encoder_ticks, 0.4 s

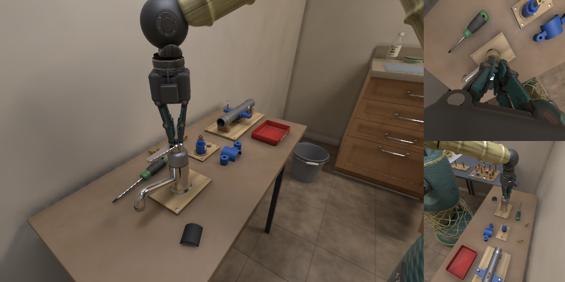R joints 146 17 44 104 -40 -65 103, 674 -11 959, 1 -1 -100, -77 -64 0, 9. Torso joints 417. Camera 351 297 1199, 49 -70 -52, -82 -58 0
3704,2238,2550,3227,1599,1304,3218,9,417

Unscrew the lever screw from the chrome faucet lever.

3612,2298,2677,3217,1488,1224,2708,0,418
